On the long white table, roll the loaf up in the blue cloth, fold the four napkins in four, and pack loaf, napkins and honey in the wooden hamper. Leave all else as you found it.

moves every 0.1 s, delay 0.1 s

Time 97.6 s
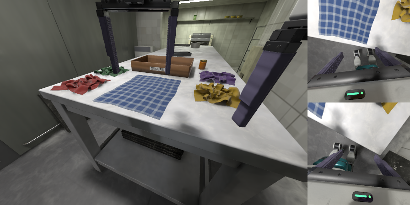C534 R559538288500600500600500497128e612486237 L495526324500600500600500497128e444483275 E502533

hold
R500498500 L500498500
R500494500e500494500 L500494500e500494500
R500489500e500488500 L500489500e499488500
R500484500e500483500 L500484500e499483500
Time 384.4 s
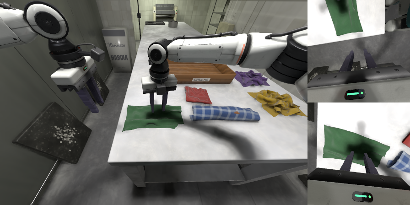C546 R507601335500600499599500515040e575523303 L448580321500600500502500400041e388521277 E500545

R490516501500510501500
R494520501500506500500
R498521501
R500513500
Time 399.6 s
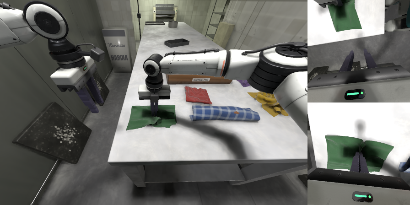C545 R503611337500600500600500502002e570531305 L448580321500600500502500400041e388521277 E500545

R500493499
R499489500500501500500
R499486500
R499484500
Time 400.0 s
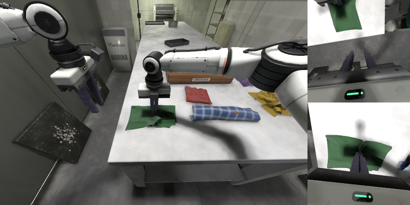C546 R503609337500600500600500502002e570530305 L448580321500600500502500400041e388521276 E500545

R499485500
R499485500
R498485500
R498485500
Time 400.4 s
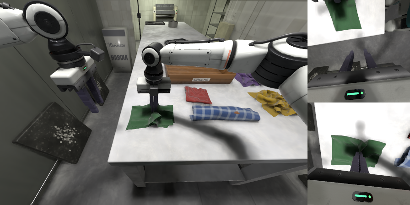C546 R503602337500600500600500502002e570527304 L448580321500600500502500400041e388521276 E500545

R499485500
R498485500
R498486500e496490498
R499492500
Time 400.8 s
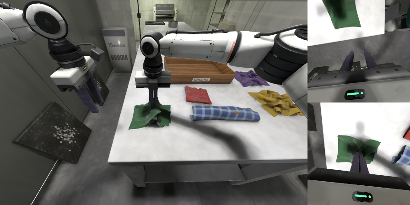C546 R502595337500600500600500502002e569524304 L448580321500600500502500400041e388521277 E500545

hold
hold
hold
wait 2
R498492501500500501500
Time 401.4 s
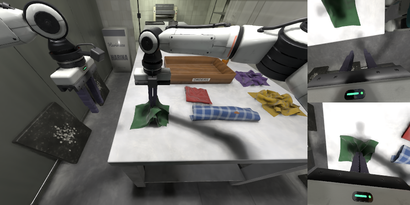C546 R501593337500600500600500502002e569522303 L448580321500600500502500400041e388521277 E500545

R496483503500500502500
R494480504500500502500
R494481504500500502500
R494481504500500502500
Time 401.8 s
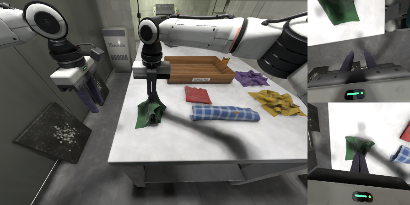C546 R500586338498600499600502502002e568520303 L448580321500600500502500400041e388521277 E500545

R494482505501500503500
R492485508501500504500
R489487511500500506500
R487489513500500506500
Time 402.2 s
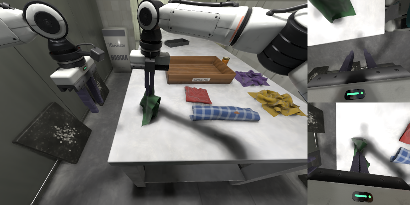C546 R496579341492600500600508502002e566518302 L448580321500600500502500400041e388521277 E500545

R487489513500500506500
R488489513500500506500
R487489513500500507500
R487491514501500507500
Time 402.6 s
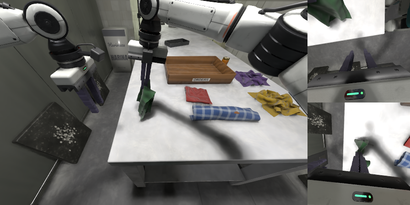C546 R491574346483599499599517502002e562519302 L448580321500600500502500400041e388521277 E500545

R487494515501500507500
R486496516500500508500
R486497516500500509500
R486497516501500509500
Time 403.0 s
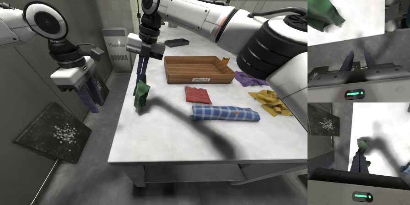C546 R485571353472596499596528502002e557521303 L448580321500600500502500400041e388521277 E500545

R487496516501500508500
R492498510500500505500
hold
hold
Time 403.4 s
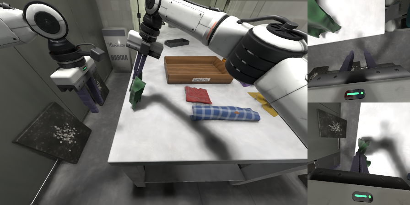C546 R480570358463593499593537502002e553524303 L448580321500600500502500400041e388521276 E500545

hold
hold
hold
hold
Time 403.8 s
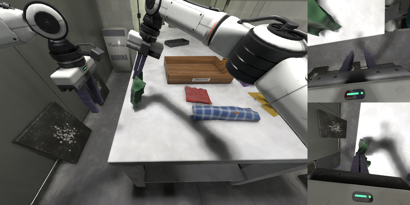C546 R480570358463593499593537502002e553524303 L448580321500600500502500400041e388521277 E500545

hold
hold
hold
hold
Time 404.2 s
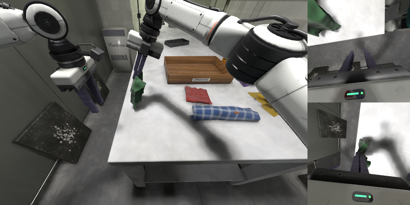C546 R480570358463593499593537502002e553524303 L448580321500600500502500400041e388521277 E500545

hold
hold
hold
hold
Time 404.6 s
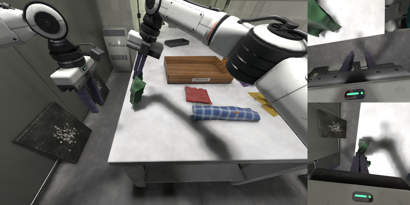C546 R480570358463593499593537502002e553524303 L448580321500600500502500400041e388521276 E500545

hold
hold
hold
hold
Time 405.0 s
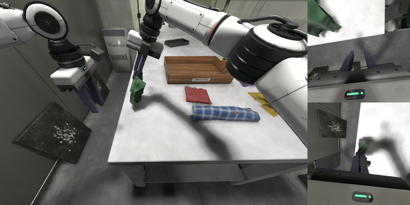C546 R480570358463593499593537502002e553524303 L448580321500600500502500400041e388521276 E500545

hold
hold
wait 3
R506505500500500502500e514500502
R512510501500500503500
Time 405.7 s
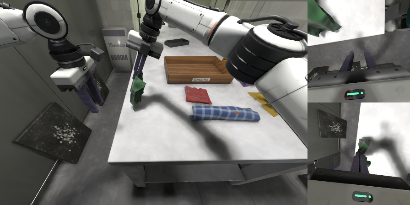C546 R480570358463593499593537502002e553524303 L448580321500600500502500400041e388521276 E500545

R515512501500500504500
R515513501500500504500
R514513501500500504500
R514513501500500503500
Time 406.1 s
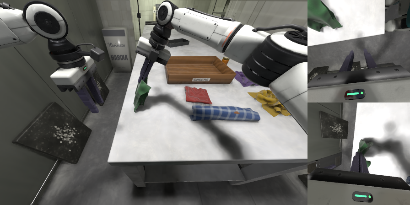C546 R487576359457591500590543502002e564526304 L448580321500600500502500400041e388521276 E500545

R514513501499500503500
R514513501499500503500
R514513500500500503500
R514513501500500503500
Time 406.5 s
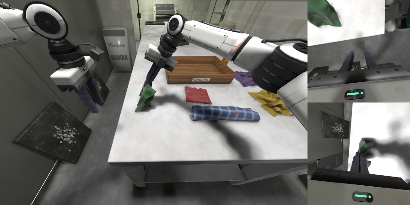C546 R493582359454589499589546501002e573531305 L448580321500600500502500400041e388521276 E500545

R514513501500500503500
R513513501500500504500
R514513501500500504500
R515513500500500503500
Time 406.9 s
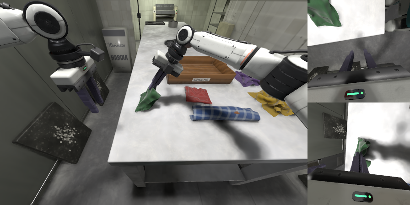C546 R499587360449586500586551501002e582536304 L448580321500600500502500400041e388521276 E500545

R514513500500500503500e514507497
R514512500500499503500
R515512500500500503500
R515512500499500503500
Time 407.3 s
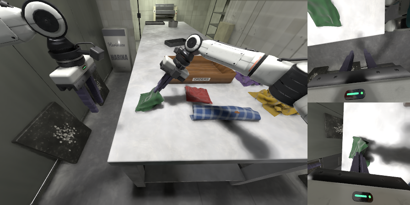C546 R506592360445584500584555502002e589539302 L448579321500600500502500400041e388521276 E500545

R515512500500500503500
R515512500500500503500
R515512500500500503500
R515511500500500504500
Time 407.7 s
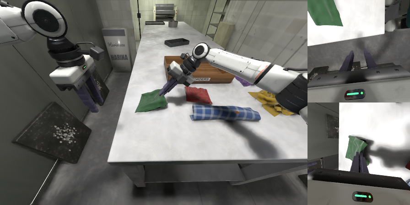C546 R512597360441581499581559502002e595544300 L448579321500600500502500400041e388521276 E500545

R516510500500500504500
R516511500500500503500
R516511500500500503500
R516509500500500503500
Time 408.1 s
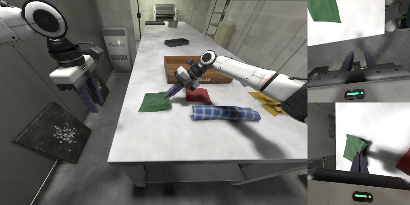C546 R519602360437578499578563502002e600549297 L448579321500600500502500400041e388521276 E500545

R517509500500500503500e509505494
R518509500e508503495
R517509500499500502500e507505494
R516508500e506505495
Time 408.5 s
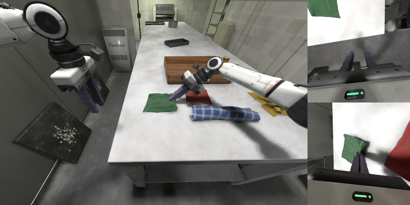C546 R527607360434575499575566501002e604552294 L448580321500600500502500400041e388521277 E500545

R510504500500500501500
hold
hold
hold
R499499500500499500510
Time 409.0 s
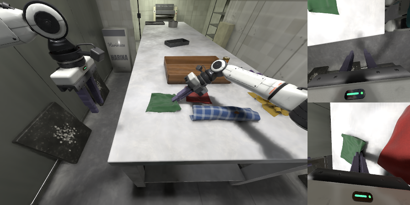C546 R530608360433574499574567501002e606553293 L448580321500600500502500400041e388521277 E500545

R497497500500499500518
R496496500
R496496500
R499496500
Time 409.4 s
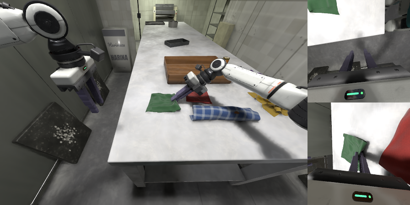C546 R529607360433575499575567502018e606553293 L448580321500600500502500400041e388521276 E500545

R502496500
hold
hold
hold
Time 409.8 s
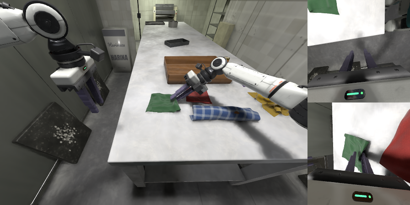C546 R529606360433574499574567502020e606553293 L448580321500600500502500400041e388521277 E500545

R506493500
R512486500
R515484500
R514485500499500500500
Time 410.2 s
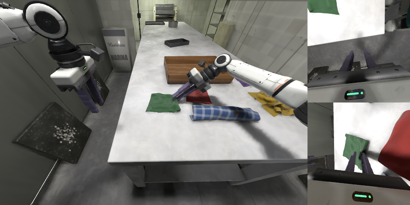C546 R533602360433574499574567502020e607551292 L448580321500600500502500400041e388521277 E500545

R511484500499500498500
R509482501500500495500
R507481500500500493500
R506481500500500493503
